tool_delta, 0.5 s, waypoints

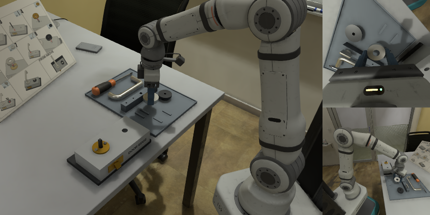R -1 630 850, 0 100 0, 4 0 -100, 52. Base. Camera 691, 3 62 78, 100 -5 0

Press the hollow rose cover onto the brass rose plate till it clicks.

R405662442500500500490 B500500500
